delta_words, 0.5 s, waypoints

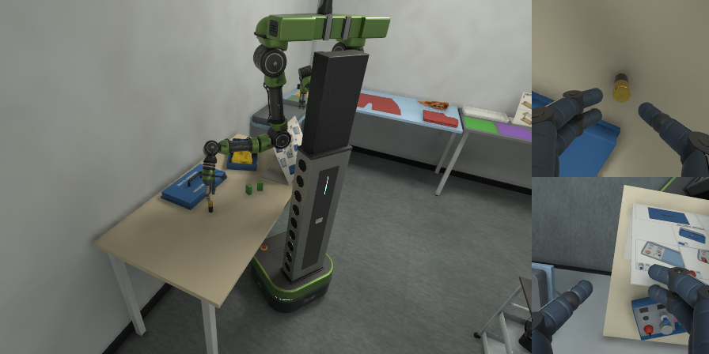R 278 674 1872, 0 100 0, -19 0 -98, 57, tips 0 -37 145, 12 36 146, -12 36 147. L -229 908 1163, 0 100 0, -9 0 -100, 36, tips 0 27 145, 12 -26 147, -12 -26 146. Base. Camera 1014, 3 56 83, 100 -6 0

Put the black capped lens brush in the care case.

R right 0 open 1t500500500i500500500m500500500 L right 1 down 47 near 3 tipaway 0 open 1t500500500i500500500m500500500 B500500500
